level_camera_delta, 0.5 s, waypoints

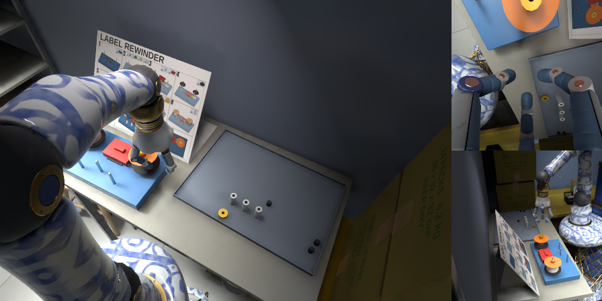R -145 593 413, 0 100 1, 96 0 27, 36, tips 0 -26 146, 22 13 146, -22 13 146. Camera 756, 3 79 61, 100 -4 0

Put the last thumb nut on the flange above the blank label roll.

R608519444499475499499t500501501i500500500m500500500
